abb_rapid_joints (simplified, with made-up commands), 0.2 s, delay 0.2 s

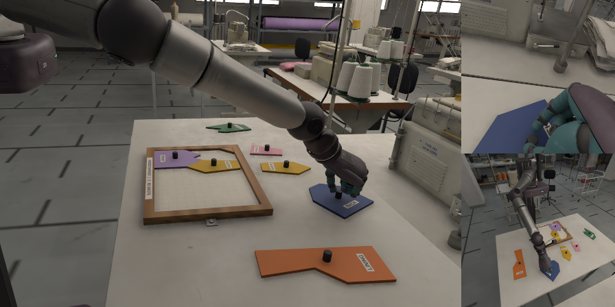R joints 41 100 61 45 102 -21 -144, 772 -172 32, 15 34 -93, 91 -41 -1, 7, tips 15 31 125, 15 63 126, 6 44 74, -10 40 66, -22 39 59. Torso joints 886. Base. Camera 310 -785 427, 27 87 -40, 96 -27 4
MoveAbsJ [41.1,100.0,61.3,45.1,102.2,-20.8,-144.2], v10, fine, tool0;
g_MoveTo 7.3;
Set_thumb [15.2,31.0,124.6];
Set_index [15.5,62.9,125.8];
Set_middle [6.4,43.7,73.9];
Set_ring [-10.0,40.0,66.1];
Set_little [-21.5,39.0,59.3];
Set_torso [886.3];
Set_base [0.0,0.0,0.0];

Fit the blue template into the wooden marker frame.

MoveAbsJ [40.8,101.3,61.6,44.1,102.1,-19.9,-145.1], v30, fine, tool0;
g_MoveTo 0.0;
Set_thumb [15.3,36.6,123.3];
Set_index [15.9,55.6,124.5];
Set_middle [6.4,43.7,74.0];
Set_ring [-10.3,40.3,66.3];
Set_little [-21.1,38.9,58.9];
Set_base [0.0,0.1,0.0];
